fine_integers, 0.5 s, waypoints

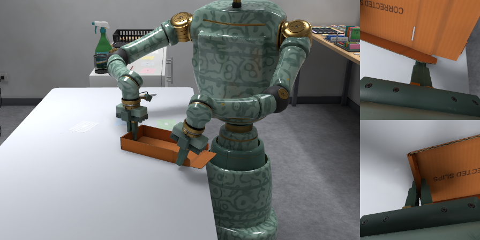R 504 -233 785, -1 0 -100, 0 100 0, 6. L 598 20 787, 0 -34 -94, 1 94 -34, 0. Base. Camera 1641 591 1405, -81 -45 -37, -48 88 0
50385,-23291,78517,-26,-31321,21,599,59781,2005,78693,165,30916,-5453,0,0,0,0

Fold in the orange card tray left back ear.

50311,-23278,78578,-37,-31343,-48,34,54283,-1696,78693,183,30942,-5493,0,-10,-13,-6
